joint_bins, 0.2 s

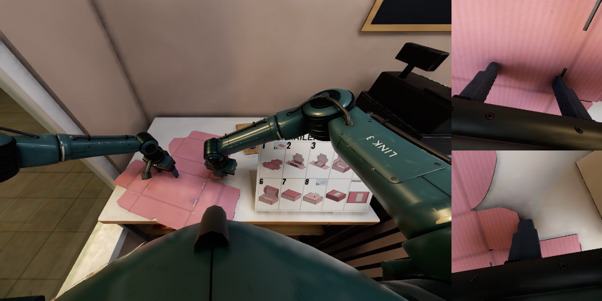R joints 88 4 -123 82 74 -66 110, 479 -28 40, 25 -18 -95, -39 -92 7, 0. L joints 83 39 -118 82 85 -51 24, 515 229 16, 12 -5 -99, 40 92 0, 80. Torso joints 448. Base. Head -4 47. Camera 105 -7 576, 69 -4 -73, -6 -100 0

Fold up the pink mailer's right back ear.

131 125 133 124 133 123 124 1 128 128 128 128 128 128 128 185 128 128 128 128 128 128
